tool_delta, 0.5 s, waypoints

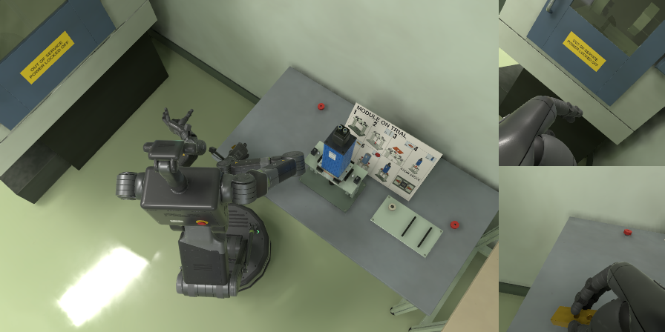R -270 1957 879, -22 87 44, 76 -13 64, 12, tips 15 32 124, 22 51 122, 5 66 125, -10 43 56, -22 42 51. L -506 1748 987, 5 24 97, 100 1 -5, 96, tips 15 12 123, 23 -106 124, 6 -107 125, -10 -40 66, -22 -39 59. Base. Camera 2026, -10 92 37, 99 10 0

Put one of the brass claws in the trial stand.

R500500500500500500488t499517494i500500500m500482492r500500500l501498502 L500500501500500500500t500500500i500500500m500501500r500500500l500500500 B488480493
